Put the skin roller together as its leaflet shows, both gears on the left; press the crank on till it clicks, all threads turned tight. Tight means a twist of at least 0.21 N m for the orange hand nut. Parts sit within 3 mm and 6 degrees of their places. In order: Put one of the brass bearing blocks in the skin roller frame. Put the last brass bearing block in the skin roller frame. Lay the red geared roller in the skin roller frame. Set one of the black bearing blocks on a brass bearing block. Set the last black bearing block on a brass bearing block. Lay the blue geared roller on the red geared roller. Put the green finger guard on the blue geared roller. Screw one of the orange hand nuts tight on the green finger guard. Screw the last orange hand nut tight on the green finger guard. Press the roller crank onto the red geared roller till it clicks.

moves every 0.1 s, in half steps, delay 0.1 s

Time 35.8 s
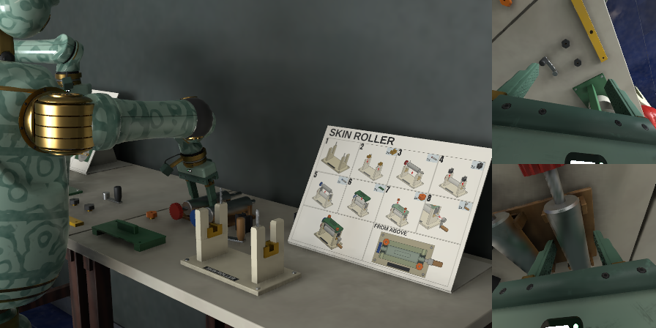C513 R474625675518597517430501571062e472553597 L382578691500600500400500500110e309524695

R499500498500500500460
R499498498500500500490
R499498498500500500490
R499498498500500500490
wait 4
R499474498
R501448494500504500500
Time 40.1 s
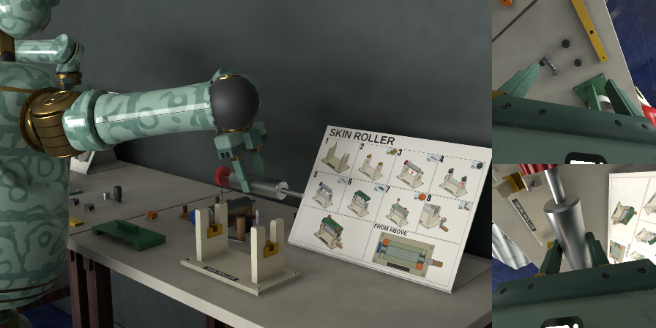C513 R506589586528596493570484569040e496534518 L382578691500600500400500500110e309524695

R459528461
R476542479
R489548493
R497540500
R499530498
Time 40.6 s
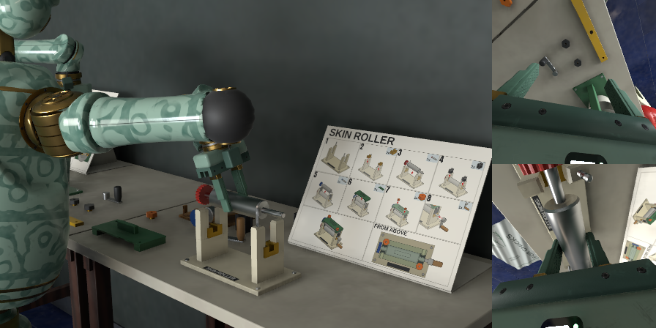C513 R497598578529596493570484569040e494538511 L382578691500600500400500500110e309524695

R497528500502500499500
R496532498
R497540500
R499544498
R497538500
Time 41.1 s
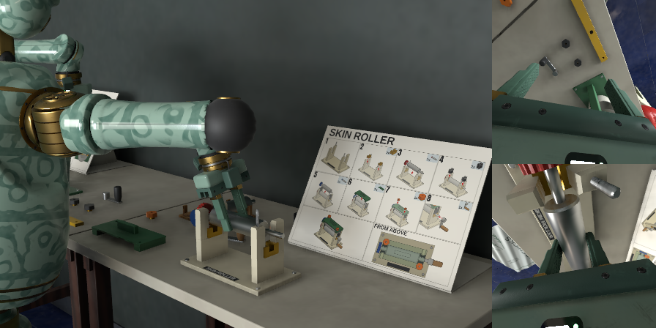C513 R497608578529595493570483569040e495542512 L382578691500600500400500500110e309524695

R497526500
R497512500
hold
hold
R499500498500500500516
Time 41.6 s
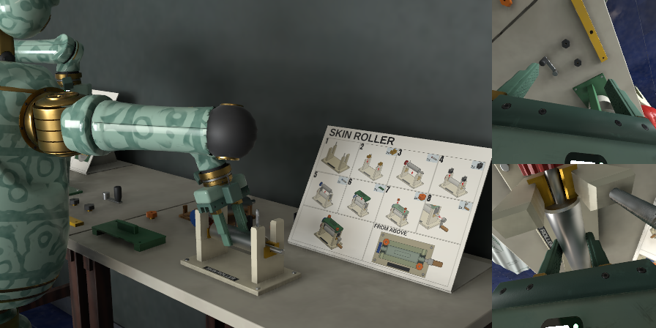C513 R497615578529595494570483569040e495545513 L382578691500600500400500500110e309524695

hold
hold
R499500498
R499488498
R500464500
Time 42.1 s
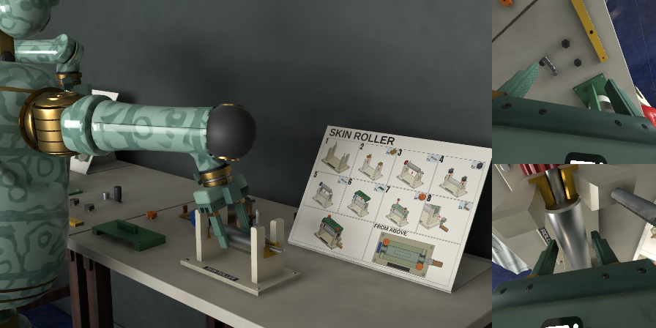C513 R497615578529595493570483569056e495545513 L382578691500600500400500500110e309524695

R500440500
R500426500
R500428500
R500442500
R500462500
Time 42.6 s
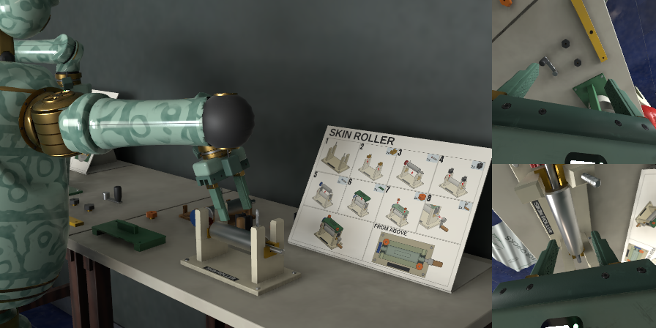C513 R497599578529595494570483569056e494540511 L382578691500600500400500500110e309524695

hold
R500496500
hold
hold
R500480500502514503507
R500462503506528508500
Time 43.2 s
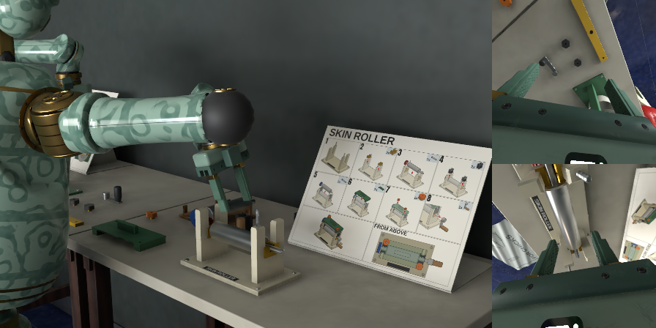C513 R497596578529595494570483569056e494538511 L382578691500600500400500500110e309524695

R501446514514544512500e499478506
R502440529518556514500
R508452552521564514500
R516476572524566511500
R520500584527568509500
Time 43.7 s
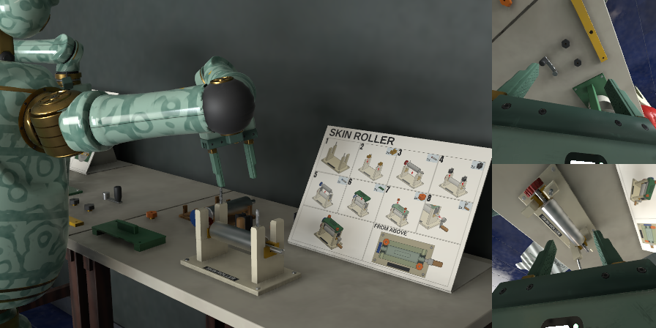C513 R498583584517599497594485532063e495534514 L382578691500600500400500500110e309524695

R521518585529568505500
R523528584530568499500
R523532581530568497500
R525536580529568492500
R526540579530568489500
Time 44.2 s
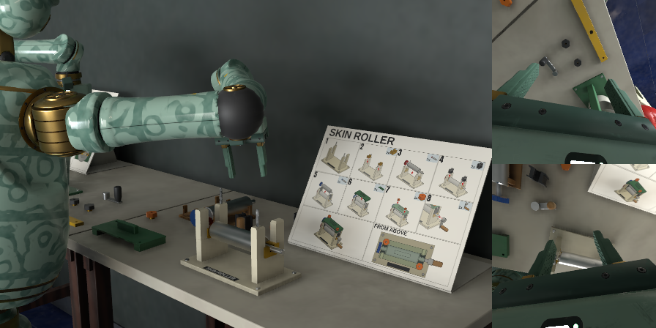C513 R504587606516598513593489466063e498540528 L382578691500600500400500500110e309524695

R528540577529570485500
R528540575526568482500
R527542573521568478500
R527544570519568475500e490508594
R526544566516570472500e481490609
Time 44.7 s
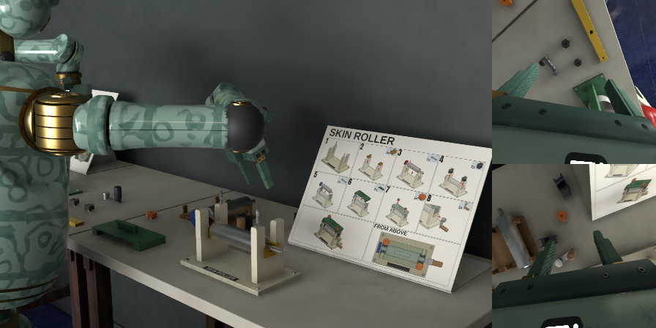C513 R512598626539590518553494415063e499549545 L382578691500600500400500500110e309524695

R527544563513568472500e468484622
R526544559509566470500e451490632
R528542555507564469500e434500636
R527534545503550475500e432512614
R529526533501534482500e438520587
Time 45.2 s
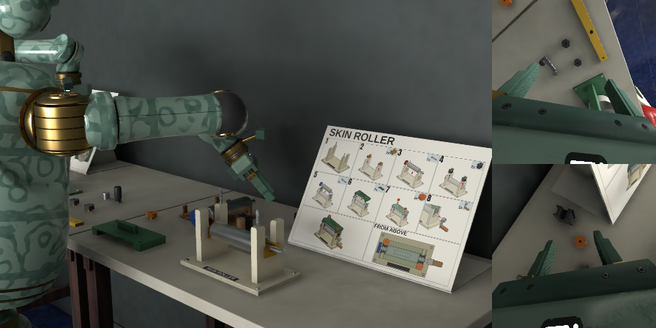C513 R519610643564577493492498400063e488547578 L382578691500600500400500500110e309524695

R538518526501518489500e452518558
R549512520e467520536
R556508507
R555506492
R548504480
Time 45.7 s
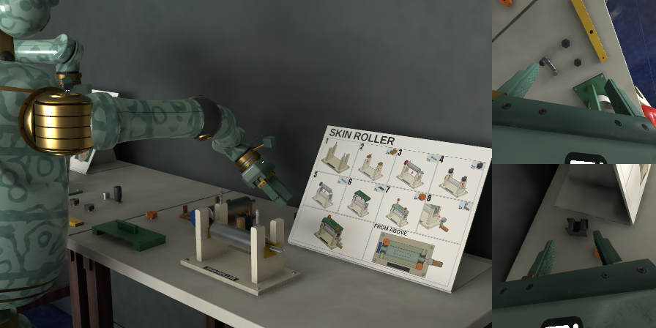C513 R530615649568571482474500403063e477553593 L382578691500600500400500500110e309524695

R537500473
R521498481
hold
hold
hold
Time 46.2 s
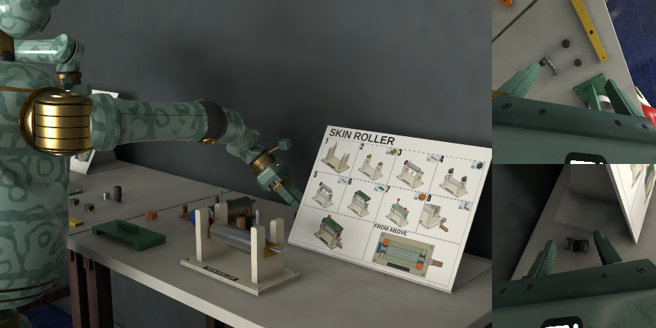C513 R538616645568571483475500403063e480553589 L382578691500600500400500500110e309524695

R500516497499502498500
R500532497
R499540498500502497500
R497538500
R496534498e484520512
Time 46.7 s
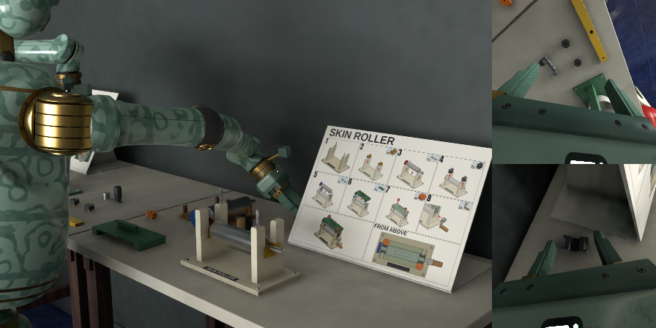C513 R538621645569570482474500403063e477558591 L382578691500600500400500500110e309524695

R499528498e486516511
R500516500
hold
hold
R499498498500500500460
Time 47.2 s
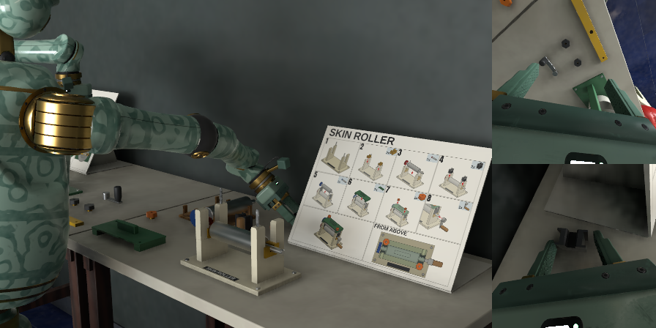C513 R538628645569570482474500403063e475562593 L382578691500600500400500500110e309524695

R499498498500500500460
R500498500500500500460
R500498500500500500490
R499498498500500500490
R499498498500500500490
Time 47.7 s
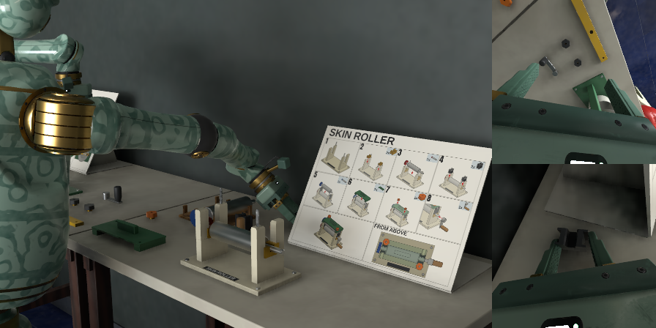C513 R538627645569570482474500403046e474562593 L382578691500600500400500500110e309524695

hold
hold
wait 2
R500478500
R498458501
R489454511
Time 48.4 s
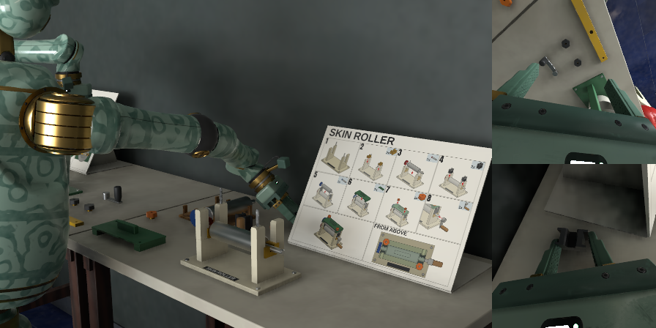C513 R538626645569570482474500403046e475560593 L382578691500600500400500500110e309524695

R473466521
R459478522
R451486513
R446490496
R446484484
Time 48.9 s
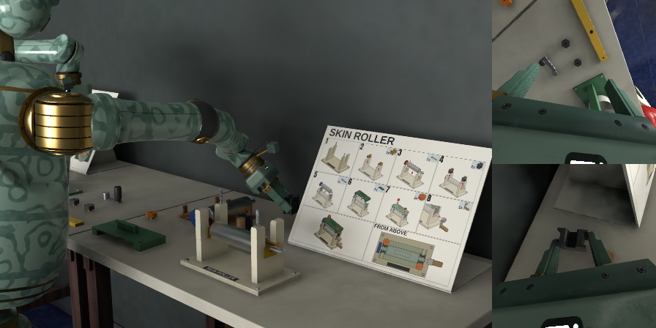C513 R530618649569570482474500403046e476554594 L382578691500600500400500500110e309524695

R460466481
R475446481498504501500
R495420468498516501500
R512404447498528501500
R524416417500538500500
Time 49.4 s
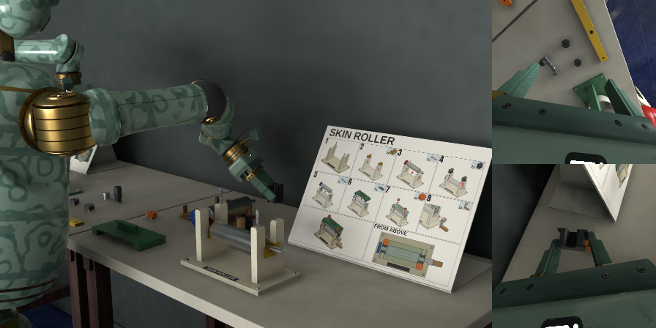C513 R521607644569570479470500404046e480541589 L382578691500600500400500500110e309524695

R531438394499544498500
R533462380497544500500
R534480374498544501500
R531494371498546501500
R530500370497548500500
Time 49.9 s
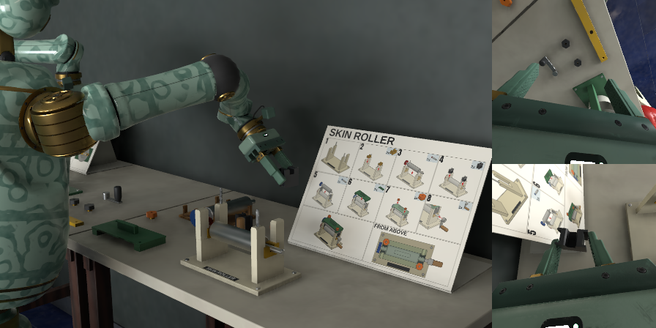C513 R528593617556570456438501421046e488529575 L382578691500600500400500500110e309524695

R527504367499548498500
R525504366500546500500
R522502366500546500500
R519502368498546501500
R517502367497546500500
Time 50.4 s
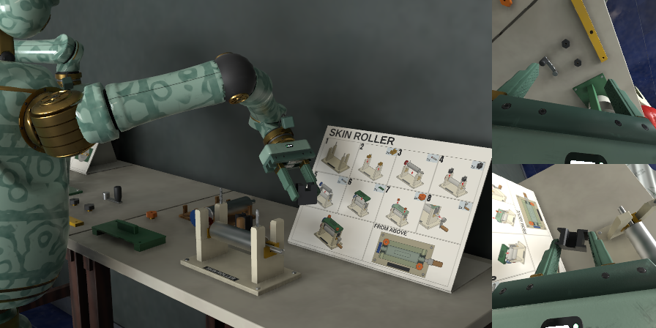C513 R535594583534570437412501453046e496527555 L382578691500600500400500500110e309524695

R517506367499546498500
R517518372499546498500
R516532378500546500500
R516556391500546500500
R516578406500544500500
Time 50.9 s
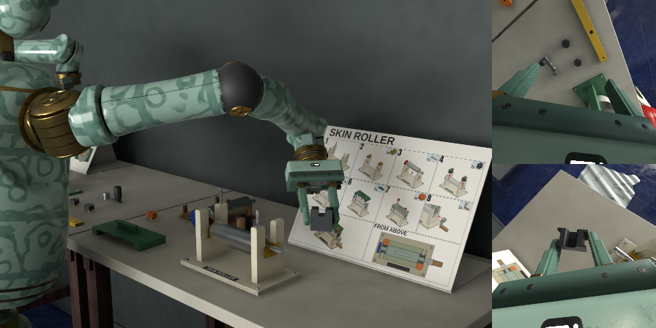C513 R539598549505570429400500494046e498531535 L382578691500600500400500500110e309524695

R511592433499532498500
R506594459499520498500
R502582483
R501566494502502499500
R500546500
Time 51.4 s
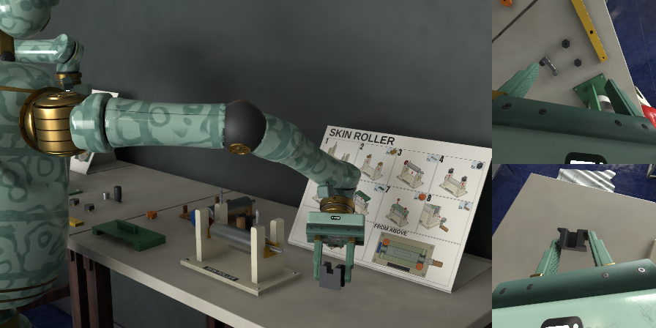C513 R541621533485569429402500520046e499548534 L382578691500600500400500500110e309524695

R498528501
R500512503
R500504500500498500516
hold
R499498498500500500500
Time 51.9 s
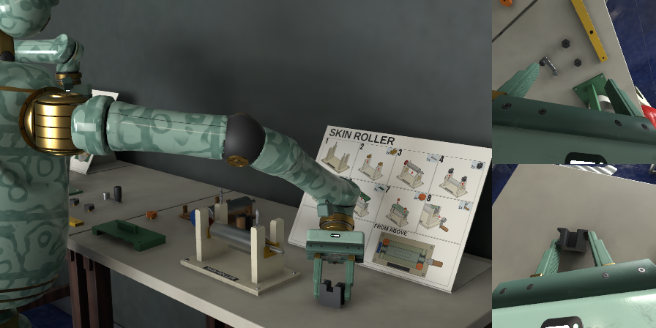C513 R542628533486570430402500520057e499553536 L382578691500600500400500500110e309524695

R500498500
R498496501
R499484506
R503468510
R504456515
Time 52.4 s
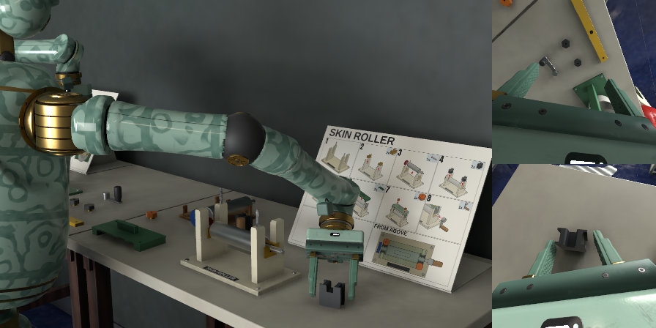C513 R542627534486570429402500520062e499552536 L382578691500600500400500500110e309524695

R504452518
R501458514
R500468510
R501482504
hold
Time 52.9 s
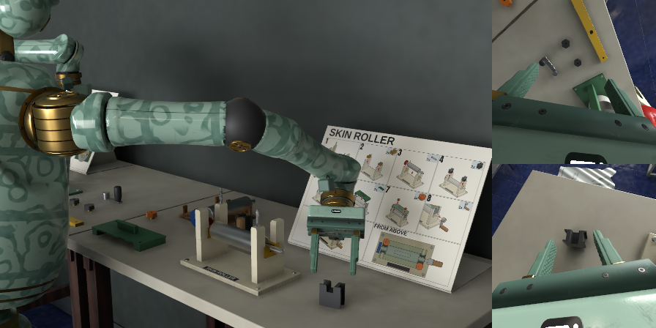C513 R542616538486570430402500520062e499546537 L382578691500600500400500500110e309524695

hold
hold
hold
R502496499507490499482
R503494500516478498500
R504494499524466499500
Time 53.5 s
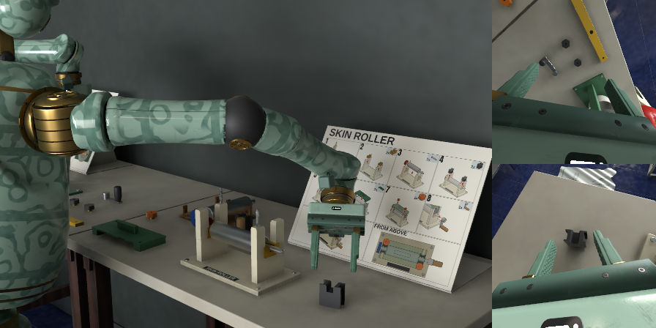C513 R543615538488571430401500517051e499545535 L382578691500600500400500500110e309524695

R506494498531456501500
R506496498537450504500
R506496498538446506500
R505498496539444510500
R503496498540444515500
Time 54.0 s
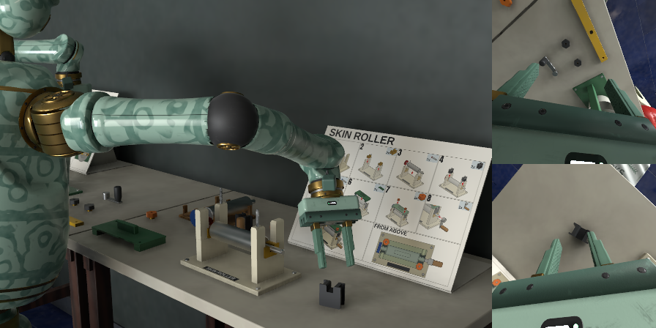C513 R544614538511588453403499476044e495541512 L382578691500600500400500500110e309524695

R500496497538444519500
R499494496534444521500
R496494495530444525500
R495494494527444527500
R494494492525444531500
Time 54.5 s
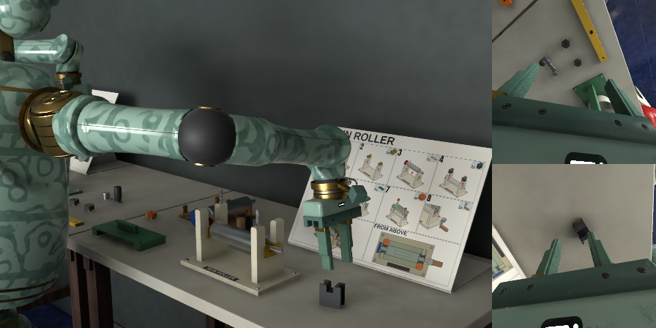C513 R544613537509599491429500430044e487544496 L382578691500600500400500500110e309524695

R491496489522444534500
R491498492516448530500
R492502493511456527500
R493504495507466522500
R495504497504476515500
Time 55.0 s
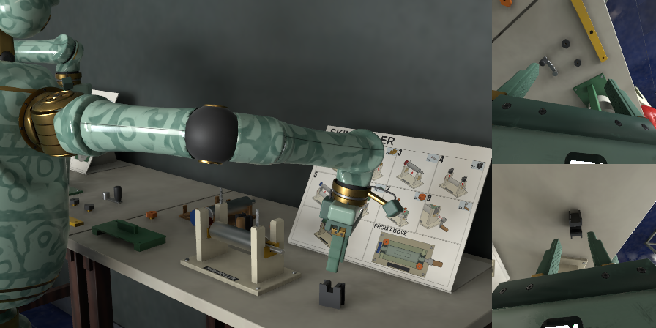C513 R542613535481598506469500405044e490543501 L382578691500600500400500500110e309524695

R496504498501488507500
hold
R499500498500500500500
hold
hold
R499500498500508500500
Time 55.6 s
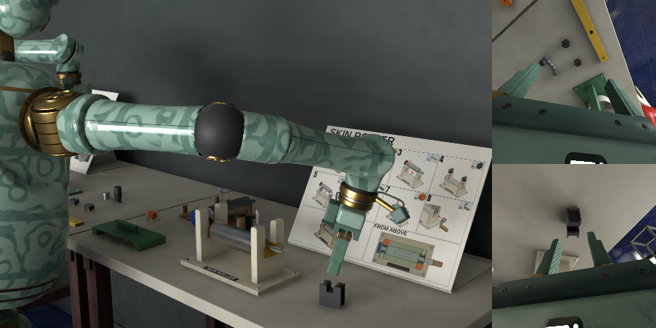C513 R542614534473596506480500402044e492543505 L382578691500600500400500500110e309524695

R499500498500516500500
R499502498500524500500
R499506498502528499500
R499514498502532499500
R499522498500530500500
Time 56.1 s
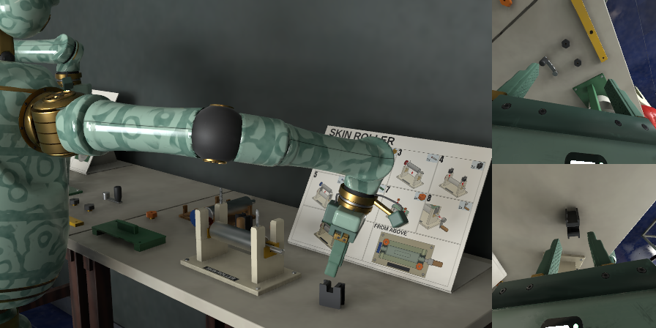C513 R542614534474596510464500407044e491544503 L382578691500600500400500500110e309524695

R499536498500518500500
R499546498
R500544500
R500536500
R499520498
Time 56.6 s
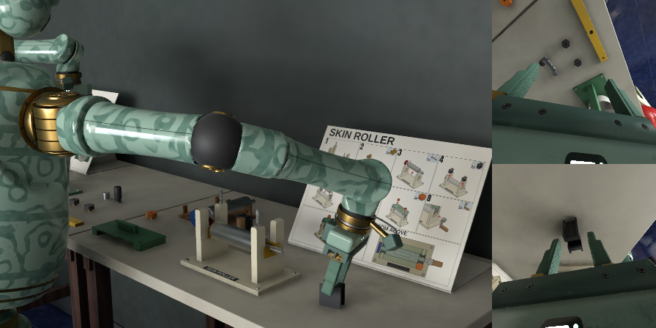C513 R542624534476596514451500413044e491547503 L382578691500600500400500500110e309524695

R499506498
hold
hold
R500500500500500500460
R500500500500500500460
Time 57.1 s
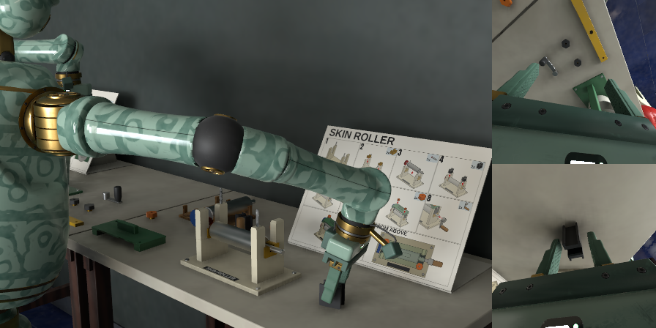C513 R541627534476596514452500413042e491548504 L382578691500600500400500500110e309524695

R500498500500500500473
hold
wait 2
R497478500500494500500
R498454501500486500500
R495430509500468500500
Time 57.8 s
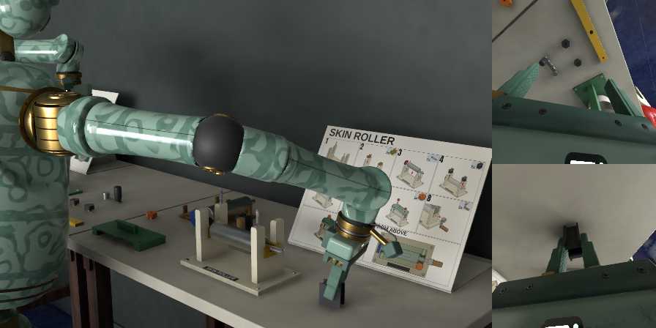C513 R541625534476596513453500412023e491548503 L382578691500600500400500500110e309524695

R489416521500450500500e504466505
R478412537500438500500
R468412553498434501500
R456418560498432501500
R445424563500430503500
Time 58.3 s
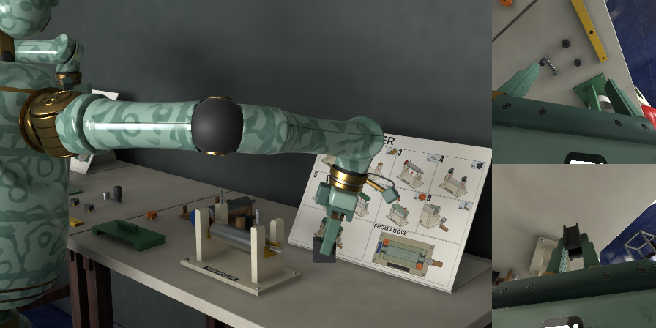C513 R537605541473596502496501400023e491540504 L382578691500600500400500500110e309524695

R436434561500430503500
R429444558500432503500
R428454551500438503500
R435466541500448503500
R447480529500462503500
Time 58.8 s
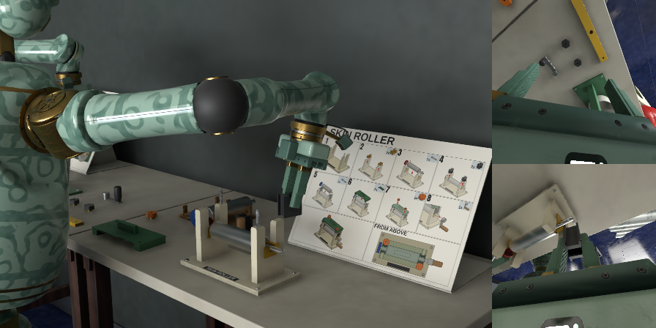C513 R521588557477596486554500416023e492533507 L382578691500600500400500500110e309524695

R461492518500478503500
R477496510501490502500
hold
hold
R499500498
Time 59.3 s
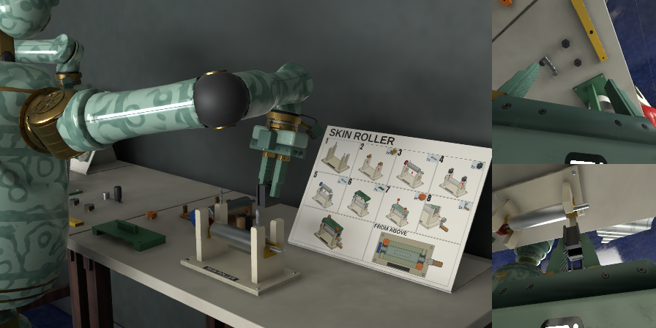C513 R512586562480596481569501428023e492531508 L382578691500600500400500500110e309524695

R499504498
R497520500
R498536501499498498500
R498542501
R498536501502500499500
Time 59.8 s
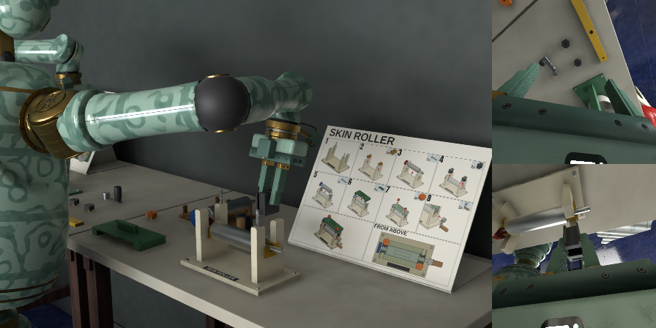C513 R512591562480596480570500429023e492532508 L382578691500600500400500500110e309524695

R499532498
R499532498
R499540498
R500544500e504508505
R499540498e503506508
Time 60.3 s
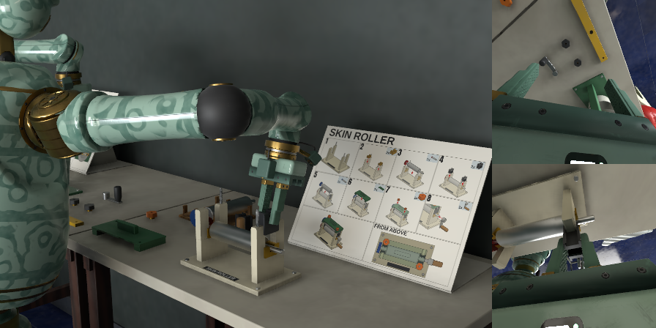C513 R512601562480596481570500428023e493536508 L382578691500600500400500500110e309524695

R499528498
R499514498
hold
hold
R500502500500500500516
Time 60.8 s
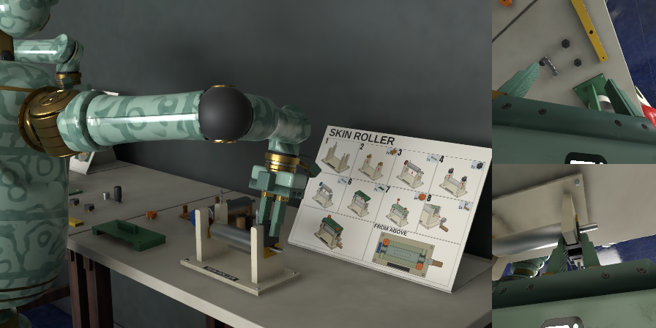C513 R512606562481596481570500428023e493537509 L382578691500600500400500500110e309524695

hold
hold
hold
R497494500
R499476498
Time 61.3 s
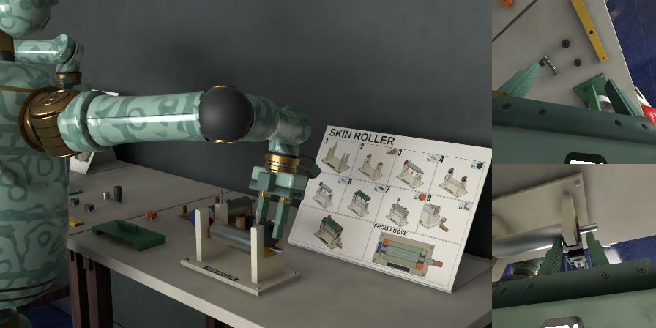C513 R512607562481596481570500428039e493537509 L382578691500600500400500500110e309524695

R500456500
R500452500
R500458500
R499474498
hold
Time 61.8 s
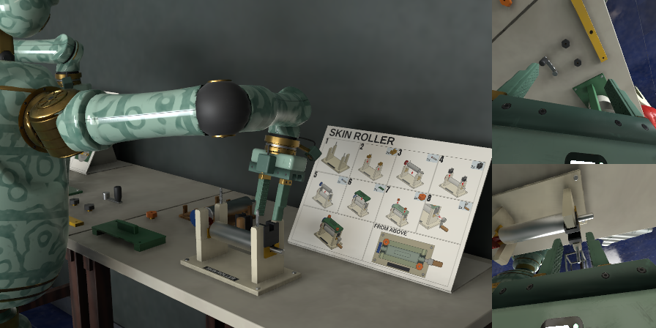C513 R512597562481596481570500428039e492535508 L382578691500600500400500500110e309524695

hold
R500500500
R500498503500498500505
R498486514502488499500
R495476532503476498500
R490484561506464495500
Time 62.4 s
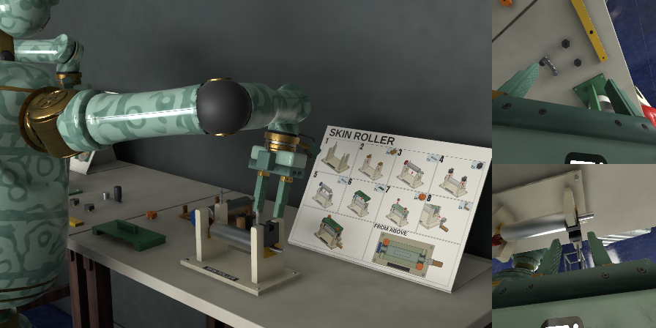C513 R512595563482596481572500431044e493534509 L382578691500600500400500500110e309524695

R486502590509454495500
R483520608509446495500
R481528614510442497500
R479532619513440497500
R480536620513440497500
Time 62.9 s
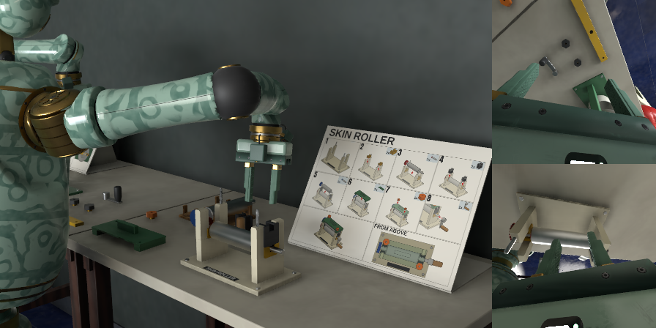C513 R509597586494598482595500468044e497530527 L382578691500600500400500500110e309524695

R480538620514440499500
R479538619516440500500e496514595
R479538619514440502500
R479538616514440502500
R480536604514446504500
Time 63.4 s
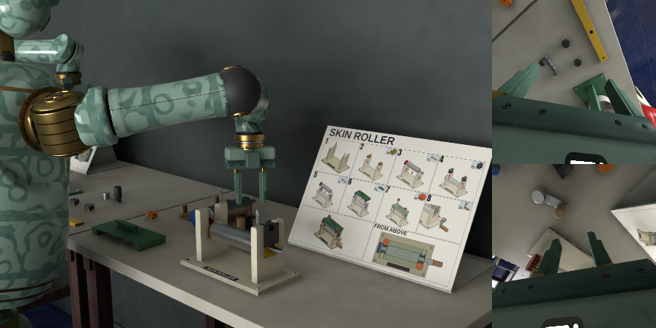C513 R504606618501600491597501523044e497534554 L382578691500600500400500500110e309524695

R484532589511454504500
R486524567510464503500
R490518546507474502500
R496510524
hold
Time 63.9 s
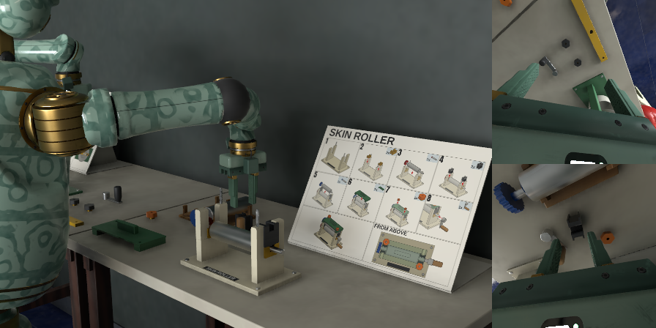C513 R500614639500600499581501558044e492541571 L382578691500600500400500500110e309524695

R500498500502500499500
hold
R502502499
R502516499502500499500
R502532499
